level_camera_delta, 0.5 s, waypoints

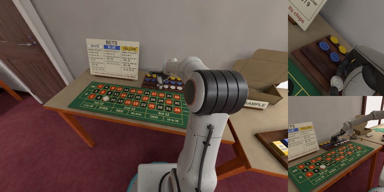R 127 549 704, -1 100 1, -5 -1 100, 18, tips 24 38 154, 24 93 156, 9 61 101, -14 57 90, -30 56 81. Base. Camera 565, 0 69 73, 100 0 0

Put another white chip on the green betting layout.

R495483494501499500485t501504499i501497499m500501493r499501493l500501495 B500500500
